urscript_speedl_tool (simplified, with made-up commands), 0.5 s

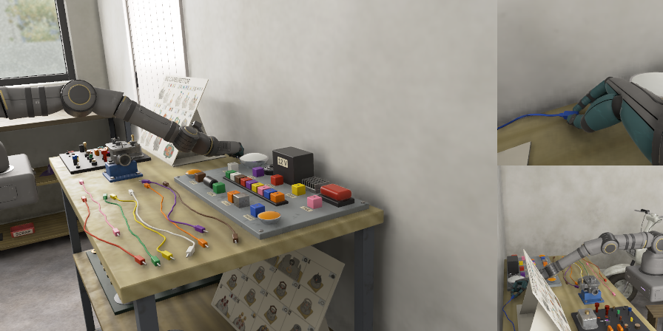R -61 359 1455, 20 59 78, 98 -9 -18, 0, tips 14 30 104, 13 49 105, 5 37 56. Base. Camera 378, -2 26 96, 100 6 0

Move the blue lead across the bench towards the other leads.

speedl(in_tool([0.018, 0.096, -0.182, 0.06, 0.01, -0.01]), a=5)
rq_move(255)
set_thumb([0.000, 0.000, 0.000])
set_index([0.000, 0.000, 0.000])
set_middle([0.000, 0.000, 0.000])
set_base([0.000, 0.000, 0.000])
